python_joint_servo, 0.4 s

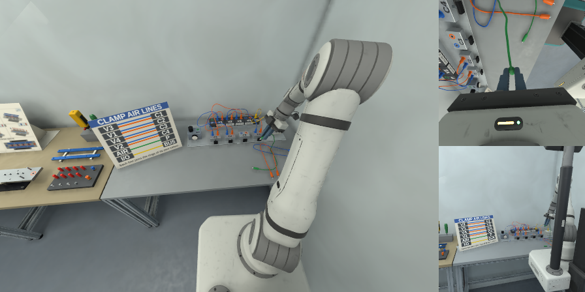R joints 21 26 105 20 63 43, 519 -105 219, -8 36 -93, -97 -24 -1, 11. Torso joints 528. Base. Camera 1 147 755, 65 -3 -76, -4 -100 0
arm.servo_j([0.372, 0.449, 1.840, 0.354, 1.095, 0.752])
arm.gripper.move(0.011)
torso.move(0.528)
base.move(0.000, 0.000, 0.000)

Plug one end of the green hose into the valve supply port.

arm.servo_j([0.299, 0.259, 1.795, 0.158, 1.240, 0.701])
arm.gripper.move(0.000)
